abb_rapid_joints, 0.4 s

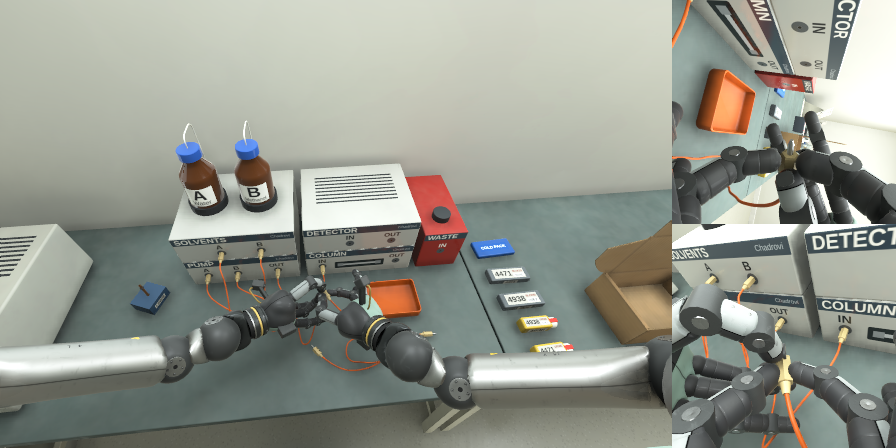R joints 33 47 -94 120 34 -34 142, 476 -23 174, 75 52 -42, 48 -86 -20, 4, tips 0 -11 144, 23 83 143, 0 10 146, -23 81 144. L joints 52 46 -109 105 24 0 -127, 492 -13 166, 48 -84 -26, 13 -23 97, 9, tips 0 17 130, 23 -78 145, 0 -10 131, -23 -78 145. Torso joints 854. Base. Camera 132 -8 798, 66 -6 -75, -10 -100 0
T_ROB_R: MoveAbsJ [32.9,46.8,-93.8,120.3,33.7,-34.4,141.6], vmax, fine, tool0;
T_ROB_R: g_MoveTo 3.6;
T_ROB_R: Set_thumb [0.0,-11.4,143.6];
T_ROB_R: Set_index [23.0,83.1,143.2];
T_ROB_R: Set_middle [0.0,10.0,145.7];
T_ROB_R: Set_ring [-23.0,81.1,143.9];
T_ROB_L: MoveAbsJ [52.0,45.6,-109.2,104.8,23.7,-0.5,-127.4], vmax, fine, tool0;
T_ROB_L: g_MoveTo 9.0;
T_ROB_L: Set_thumb [0.0,17.2,129.7];
T_ROB_L: Set_index [23.0,-78.3,145.3];
T_ROB_L: Set_middle [0.0,-9.6,131.4];
T_ROB_L: Set_ring [-23.0,-78.0,145.1];
Set_torso [853.7];
Set_base [0.0,0.0,0.0];

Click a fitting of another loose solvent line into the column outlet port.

T_ROB_R: MoveAbsJ [32.5,47.3,-93.4,119.6,34.6,-35.6,141.1], vmax, fine, tool0;
T_ROB_R: g_MoveTo 0.0;
T_ROB_R: Set_thumb [0.0,23.2,119.9];
T_ROB_R: Set_index [23.0,81.7,144.0];
T_ROB_R: Set_middle [0.0,-38.8,102.4];
T_ROB_R: Set_ring [-23.0,79.1,144.9];
T_ROB_L: MoveAbsJ [54.5,51.7,-111.9,110.1,22.9,-0.4,-127.7], vmax, fine, tool0;
T_ROB_L: g_MoveTo 39.9;
T_ROB_L: Set_thumb [0.0,32.6,130.1];
T_ROB_L: Set_index [23.0,-97.5,133.3];
T_ROB_L: Set_middle [0.0,-27.8,130.6];
T_ROB_L: Set_ring [-23.0,-97.0,133.2];
Set_torso [852.7];
